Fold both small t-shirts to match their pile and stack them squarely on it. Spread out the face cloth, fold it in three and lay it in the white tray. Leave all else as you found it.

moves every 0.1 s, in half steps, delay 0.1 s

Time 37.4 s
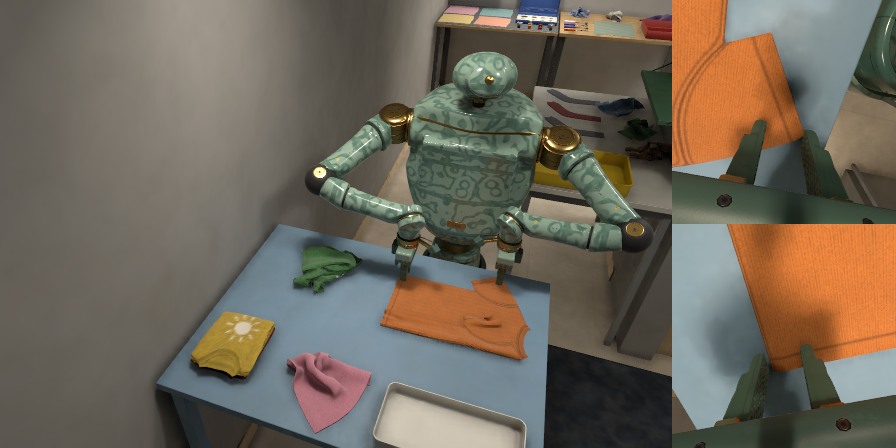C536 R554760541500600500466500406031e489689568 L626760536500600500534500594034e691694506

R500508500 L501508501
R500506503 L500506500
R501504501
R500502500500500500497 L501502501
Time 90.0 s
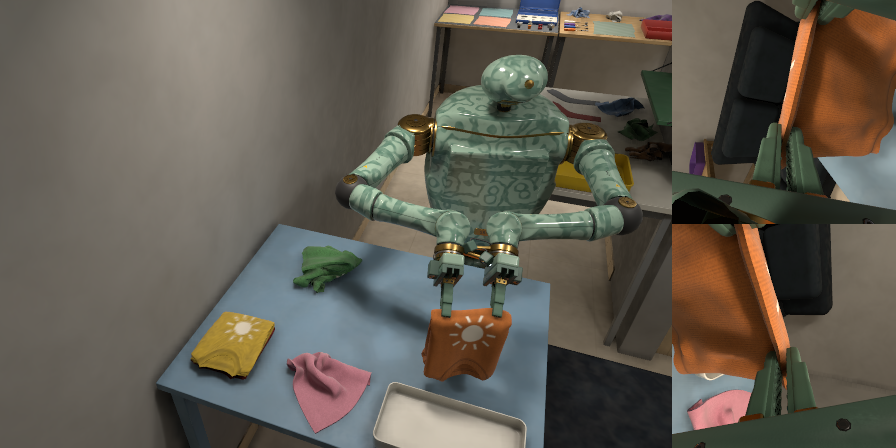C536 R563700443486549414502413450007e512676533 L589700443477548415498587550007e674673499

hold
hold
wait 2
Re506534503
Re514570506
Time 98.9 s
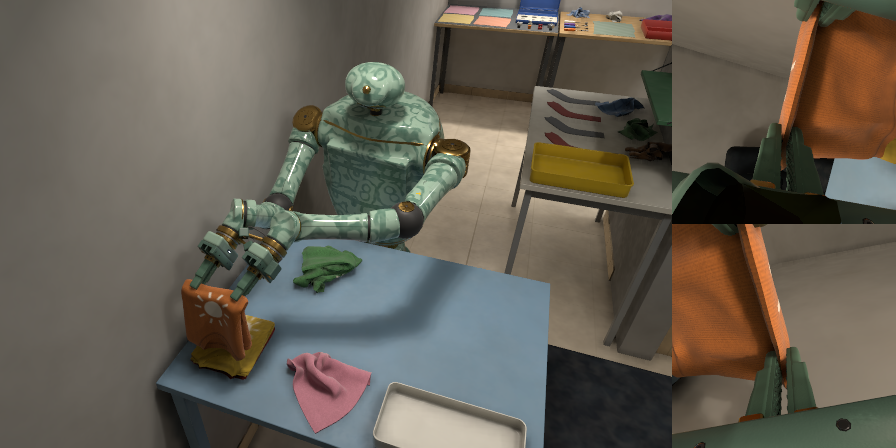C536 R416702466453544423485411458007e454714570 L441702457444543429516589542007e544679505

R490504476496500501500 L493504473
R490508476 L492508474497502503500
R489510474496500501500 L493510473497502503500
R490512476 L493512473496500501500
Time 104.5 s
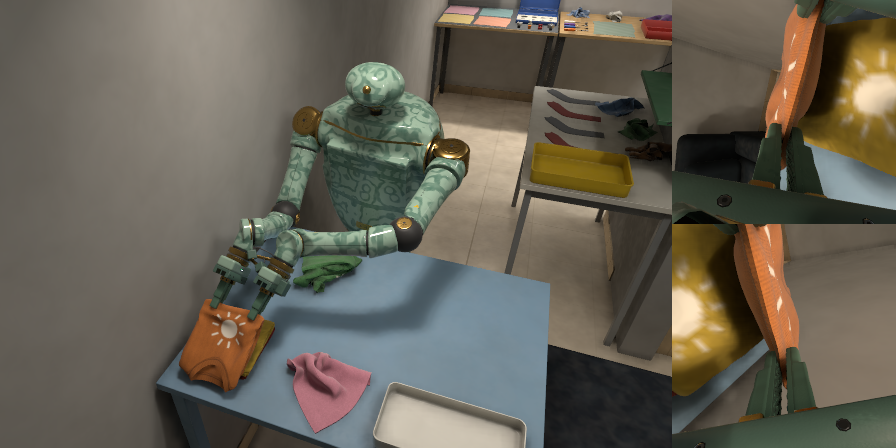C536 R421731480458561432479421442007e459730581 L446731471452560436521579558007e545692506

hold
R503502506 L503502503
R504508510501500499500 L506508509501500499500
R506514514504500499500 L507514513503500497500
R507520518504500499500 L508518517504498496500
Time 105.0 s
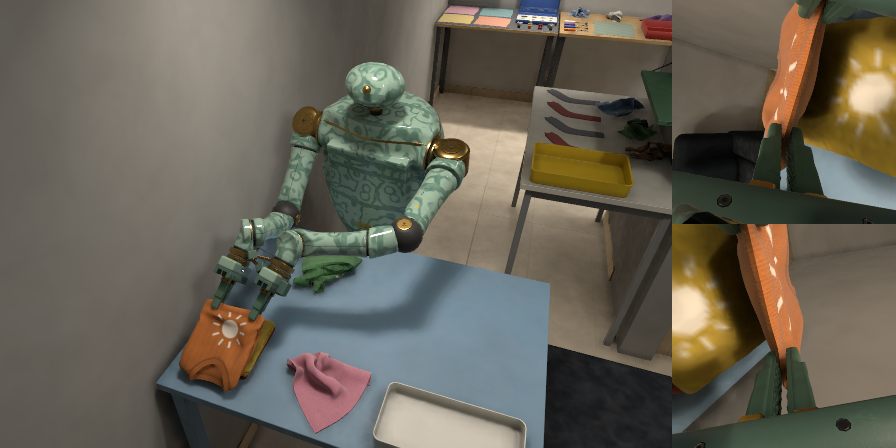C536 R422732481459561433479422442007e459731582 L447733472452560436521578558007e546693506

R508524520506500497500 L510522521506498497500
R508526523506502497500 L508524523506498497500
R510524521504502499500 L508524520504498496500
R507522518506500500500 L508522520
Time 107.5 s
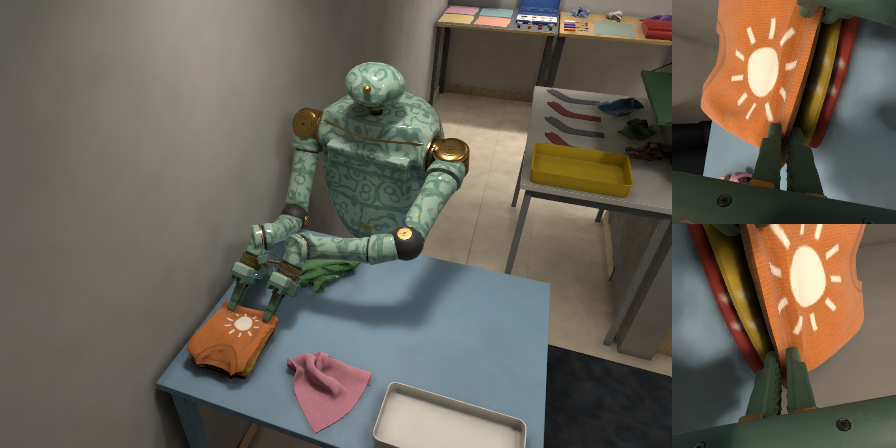C536 R428749495461570440475429434007e464741593 L453749486458569441524571566007e547701508

hold
hold
hold
R499498499 L501498499
R499496499501500499511 L500498497501500499511
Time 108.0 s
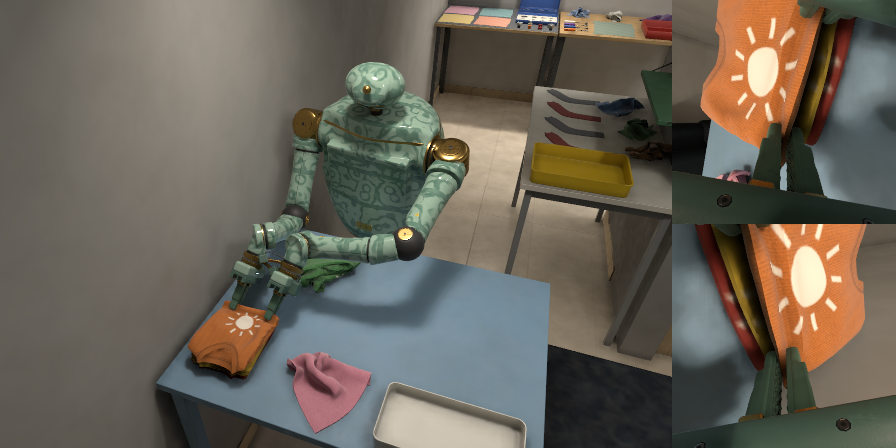C536 R428749496461570440475429434007e465741594 L453749487458569441524571566007e548701508

R497496497 L499496496
R497494494500500500517 L499492496500500500512
R499494496 L497492497
R501494499 L499494499
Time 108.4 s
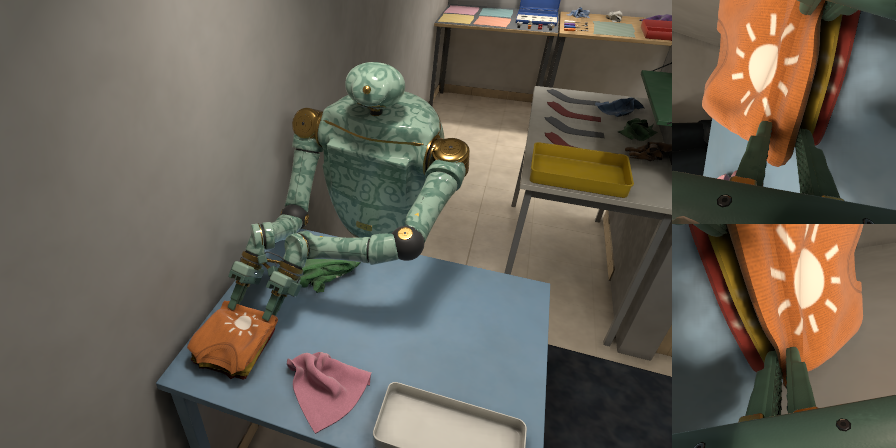C536 R428748495461570440475429434007e465740592 L453748486458569442524571566024e548700508

R501494501 L500494503
R503496506 L503496506
R504498510 L504496510
R506498514 L506498514
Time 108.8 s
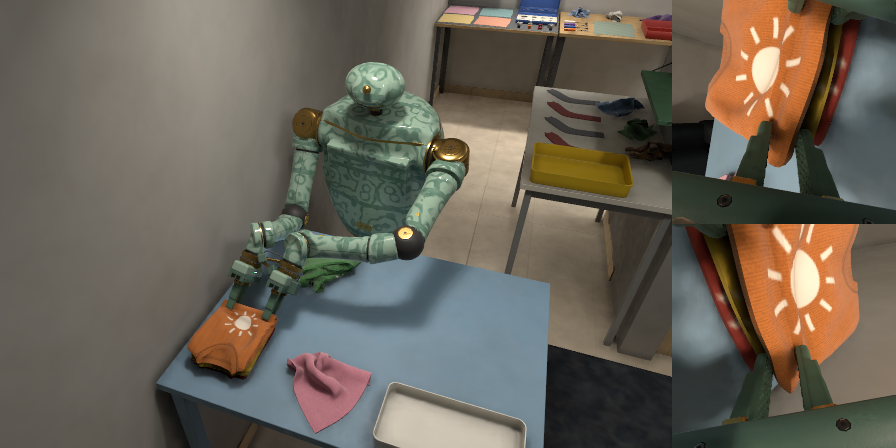C536 R428747495461570440475429434024e465740592 L453748486458569442524571566024e548700508

R507496518 L506498517
R508498520 L507498518
R508498520 L508498520
R507498518 L508498520
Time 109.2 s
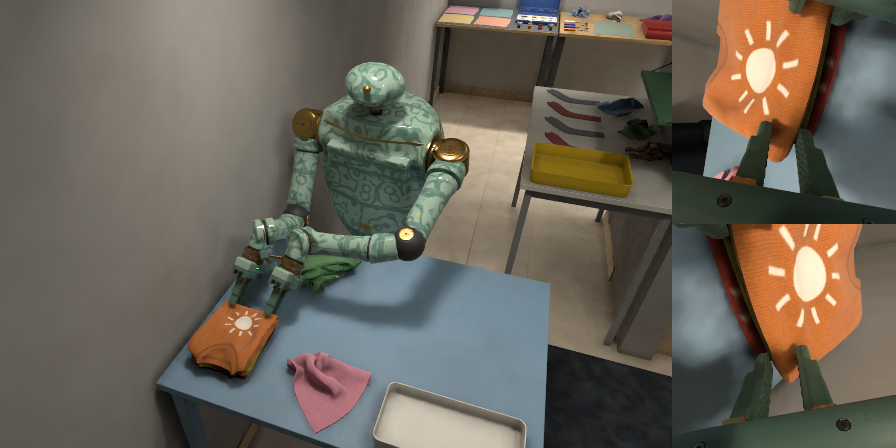C536 R429747499461570440475429434024e466742595 L454747490458569442524571566024e548701507

R507498516 L507498516
R507496516 L506496514
R507492513 L508492511
R507488510503500500500 L510486510501500499500
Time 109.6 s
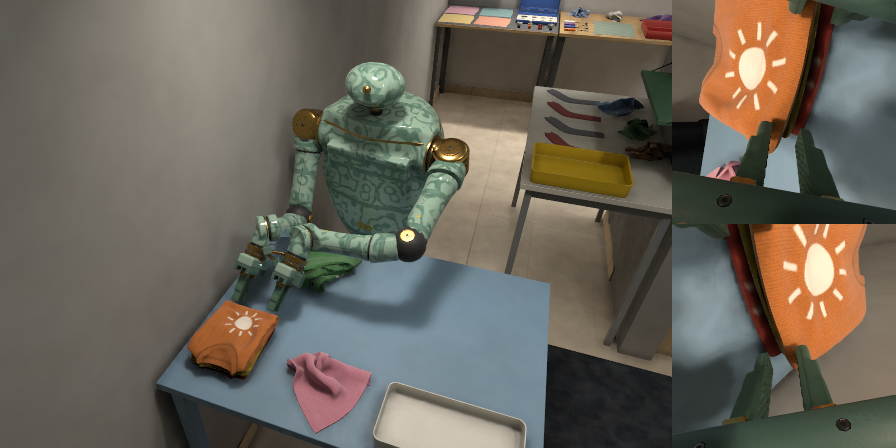C536 R431747503461570440475429434024e468744597 L456747494458569442524571566024e549702507

R508480509 L511480509503500497500
R507472507504500499500 L513474507504500499500
R507468507 L514468506504500499500e510478487
R508464509504500499500 L516464504504500499500
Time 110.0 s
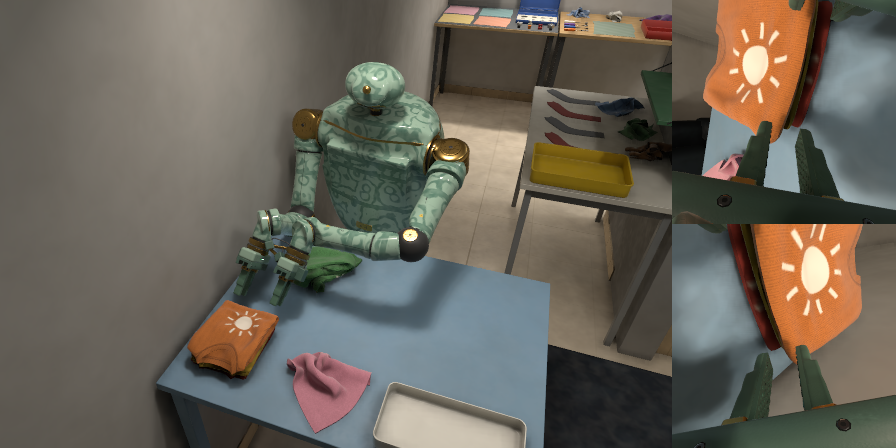C536 R432743505462571441475431432024e470743595 L458743495458571443525569568024e551700506

R507462507506500497500 L516464504506500497500
R507464504506500497500 L516464504506500497500
R507468504504500499500e497486477 L513466502504500499500
R506472506504500499500e494488483 L511472500504500499500
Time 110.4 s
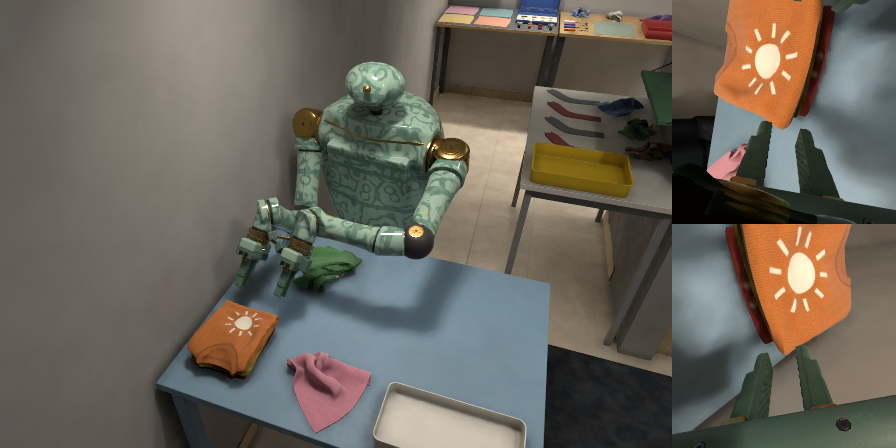C536 R434735506463574444474434430024e473740590 L461735496459574446526566570024e553695503

R503478503e496490484 L507480501
R501486501503500500500e494492491 L504486501
R501492501e496496496 L503492500501498499500
R501496501
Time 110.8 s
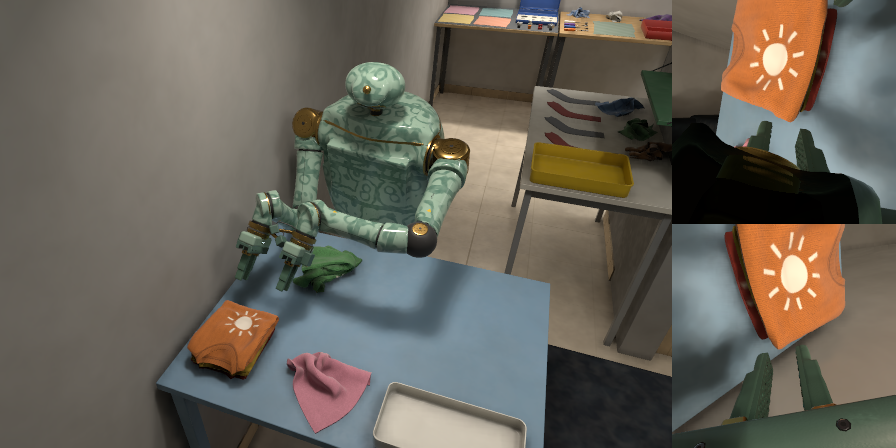C536 R434730507463576446474436428024e472738587 L463730496460575447527565571024e554693502

L501500501500500500500
hold
hold
R501490501e503492500 L501490501e501498504
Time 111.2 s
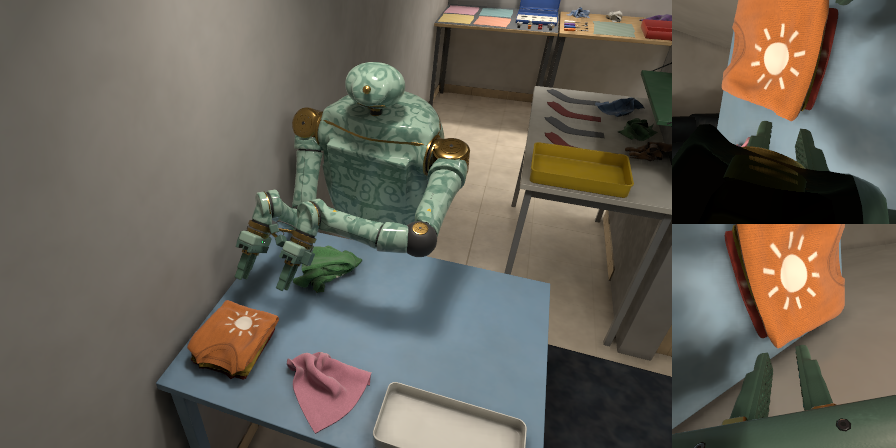C536 R434730507463576446474436428024e472738587 L463730496460575447526564572024e554692502

R501476501e504476501 L501476501e503490509
R501460501e504460504 L501460501e504476513
R500450503e506452503 L501450501e504468516
R500446503e506450500 L500448503e504466516
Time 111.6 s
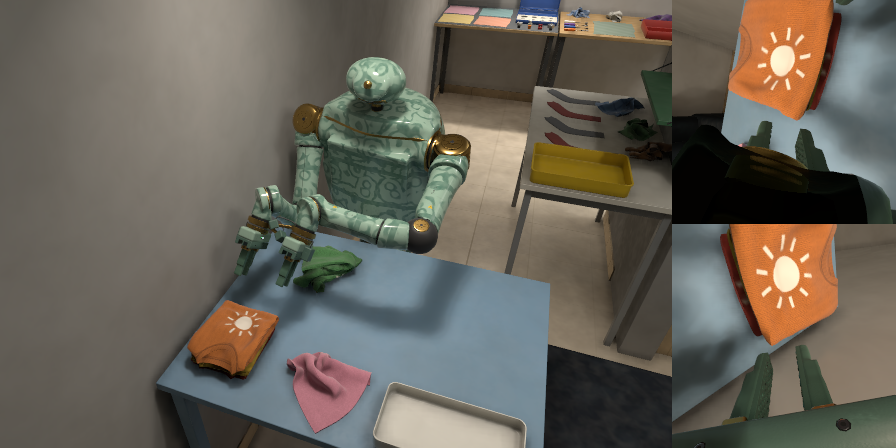C536 R434723507463576446474436428024e473730587 L464723496460575447526564572024e555688504

R501452501e504452501 L500452503499500501500e503466514
R500458500e503456506 L501458501e503466514
R500460500e501456507 L500460500e503466514
R500462503e500456508 L500460500e503468514
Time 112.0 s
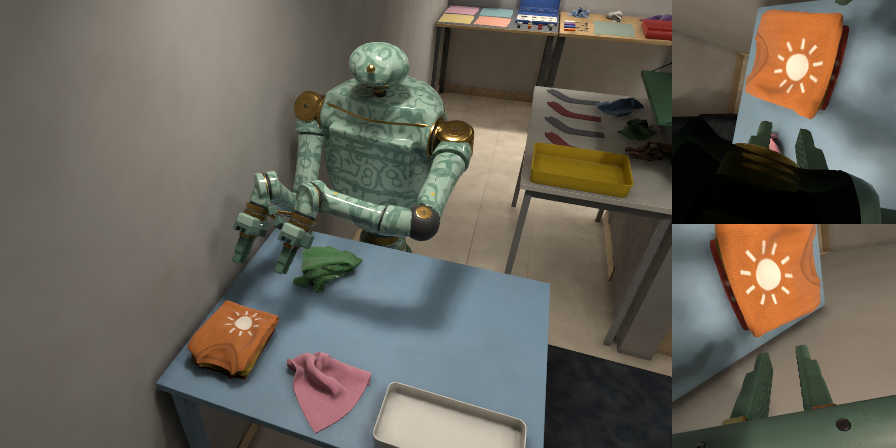C536 R435714507463576446474436428024e474722587 L463714497460575447526565572024e556682507

R501460501e500456508 L501458501e503466514
R500458500e501456507 L501460501e503466514
R500460500e501456507 L500462500e503468514
R501462501e501456507 L500462500e501470516
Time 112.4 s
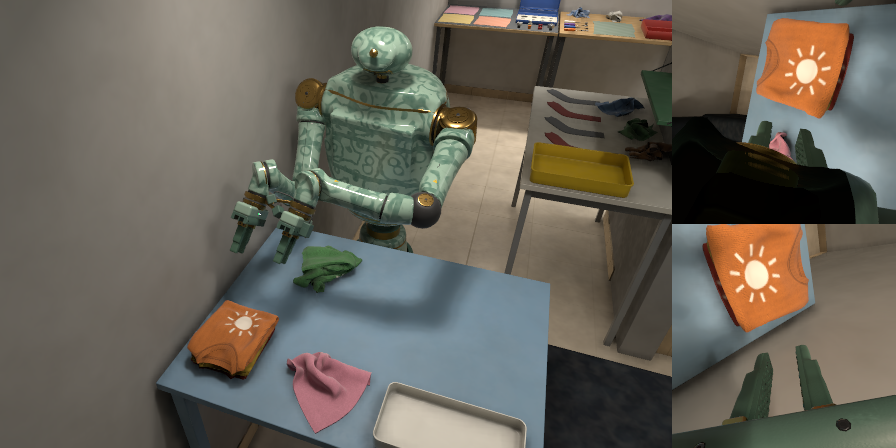C536 R434705507463576446474436428024e474711588 L463705497460575447526565572024e556674510

R501464501e500458508 L501464501501500499500e501472516
R500474500e498462513 L501474501e501478516
R500486500e499478510 L500488500e500494514
R500496500 Le500506508
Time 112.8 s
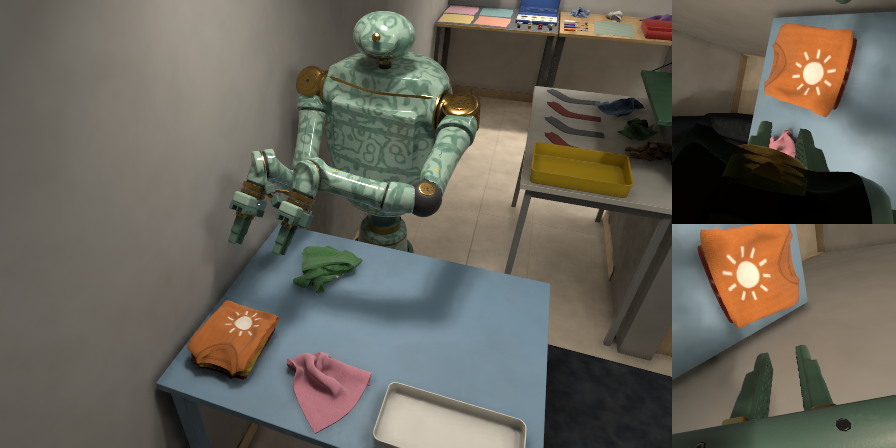C536 R434698507463576446474436428024e473702590 L463698496460575448526564572024e556668513

hold
hold
hold
hold
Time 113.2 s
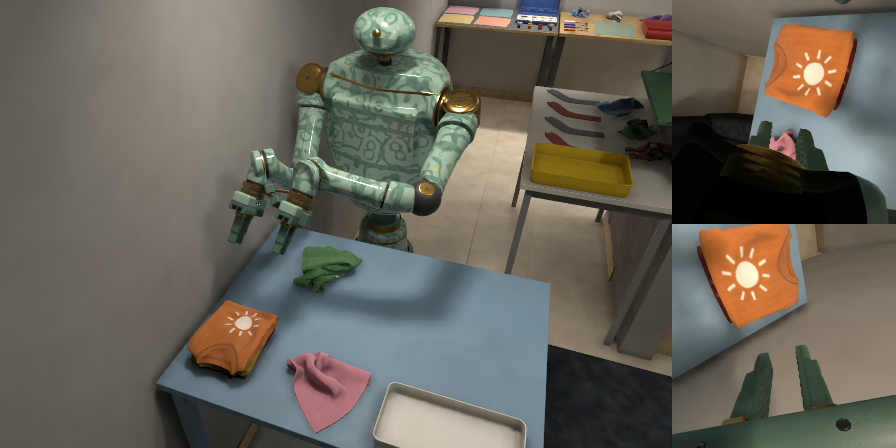C536 R434698507463576446474436428024e473701591 L463698496460575448527564572024e556669514

B498502501
B494510505
B488520509
B483527513
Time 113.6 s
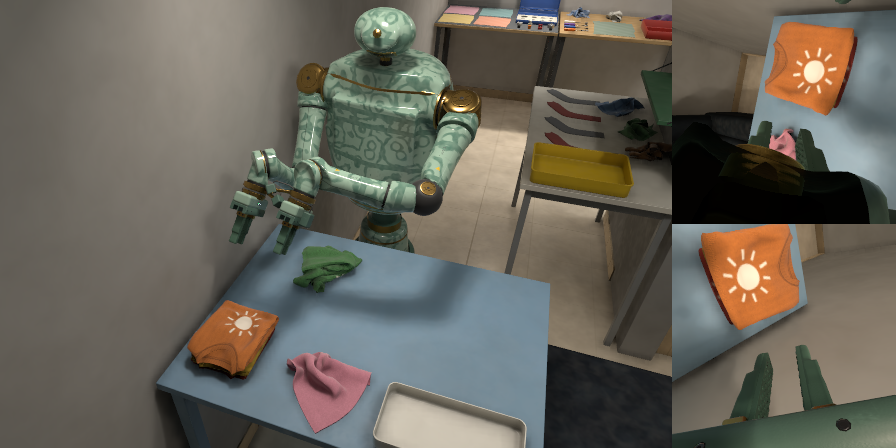C536 R436698506464576446474436428024e476701590 L465698496461575447526564572024e559669514

B480532516
B478534516
B479533515
B482530514
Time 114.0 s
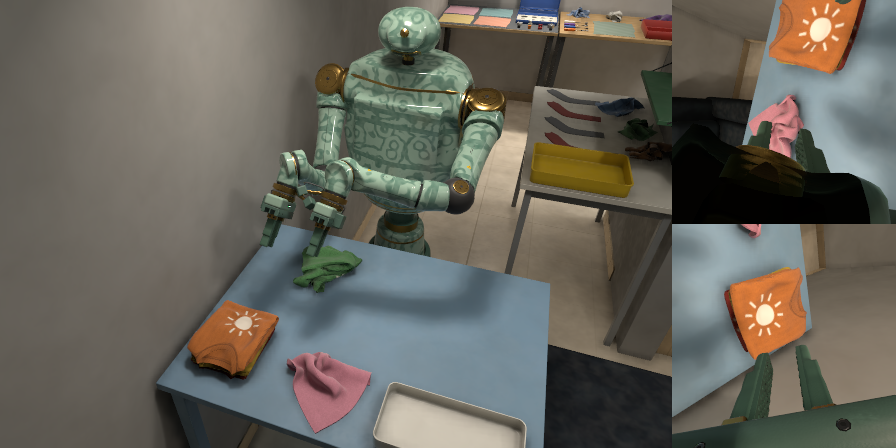C536 R459698502466576444478436427024e493701588 L488698493463575446523564573024e580669516

B486523511
B491514507
hold
hold
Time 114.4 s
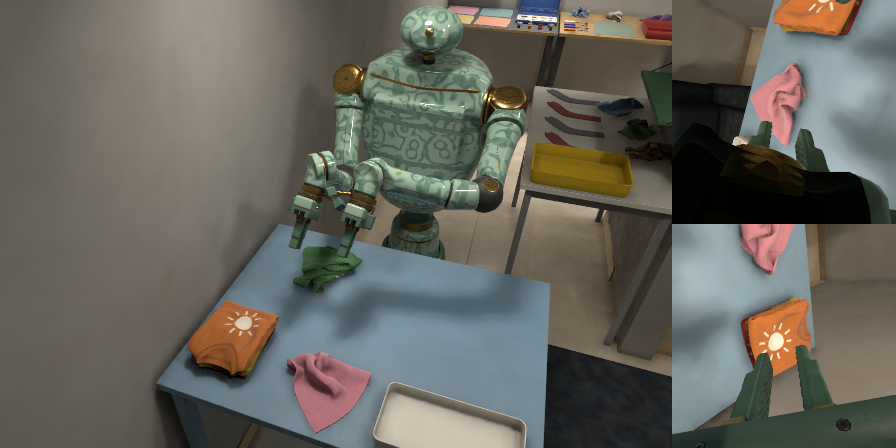C536 R475697500468576443480436426024e506701587 L505698492464575444520564574024e595669518

hold
hold
hold
hold
